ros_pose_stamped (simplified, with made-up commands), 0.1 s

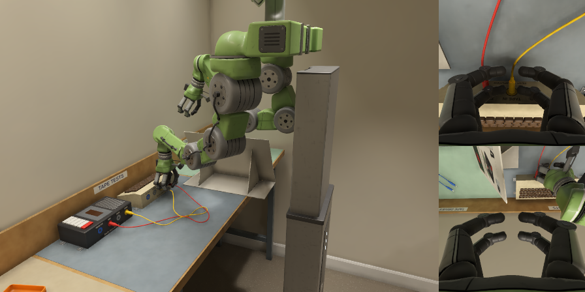R 503 -230 355, 42 -3 -91, 1 100 -3, 20, tips 18 -18 131, 18 18 131, -18 18 131, -18 -17 131. L 529 -68 42, 2 0 -100, 0 100 0, 17, tips 19 17 131, 18 -17 131, -18 -17 131, -18 17 131. Base. Camera -249 1006 660, 41 -86 -31, -91 -42 -2
right_pose: {position: {x: 0.5031, y: -0.2303, z: 0.3548}, orientation: {x: 0.000, y: 0.976, z: -0.015, w: 0.217}}
right_gripper: {position: 0.0196}
right_thumb: {thumb_x: 0.0181, thumb_y: -0.0178, thumb_z: 0.1308}
right_index: {index_x: 0.0184, index_y: 0.0178, index_z: 0.1307}
right_middle: {middle_x: -0.0184, middle_y: 0.0176, middle_z: 0.1307}
right_ring: {ring_x: -0.0184, ring_y: -0.0175, ring_z: 0.1307}
left_pose: {position: {x: 0.5287, y: -0.0685, z: 0.0420}, orientation: {x: -0.001, y: 1.000, z: 0.000, w: 0.009}}
left_gripper: {position: 0.0175}
left_thumb: {thumb_x: 0.0188, thumb_y: 0.0168, thumb_z: 0.1307}
left_index: {index_x: 0.0184, index_y: -0.0167, index_z: 0.1308}
left_middle: {middle_x: -0.0184, middle_y: -0.0169, middle_z: 0.1311}
left_ring: {ring_x: -0.0184, ring_y: 0.0167, ring_z: 0.1309}
base: {forward: 0.0000, left: 0.0000, turn_left: 0.000}

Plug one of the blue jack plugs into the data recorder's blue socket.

right_pose: {position: {x: 0.5028, y: -0.2303, z: 0.3549}, orientation: {x: 0.000, y: 0.976, z: -0.015, w: 0.217}}
right_gripper: {position: 0.0195}
right_thumb: {thumb_x: 0.0181, thumb_y: -0.0179, thumb_z: 0.1308}
right_index: {index_x: 0.0184, index_y: 0.0173, index_z: 0.1306}
right_middle: {middle_x: -0.0184, middle_y: 0.0168, middle_z: 0.1305}
right_ring: {ring_x: -0.0184, ring_y: -0.0168, ring_z: 0.1306}
left_pose: {position: {x: 0.5282, y: -0.0651, z: 0.0718}, orientation: {x: -0.001, y: 1.000, z: 0.001, w: 0.009}}
left_gripper: {position: 0.0193}
left_thumb: {thumb_x: 0.0188, thumb_y: 0.0171, thumb_z: 0.1308}
left_index: {index_x: 0.0184, index_y: -0.0177, index_z: 0.1308}
left_middle: {middle_x: -0.0184, middle_y: -0.0171, middle_z: 0.1312}
left_ring: {ring_x: -0.0184, ring_y: 0.0177, ring_z: 0.1309}
base: {forward: 0.0001, left: 0.0000, turn_left: 0.000}
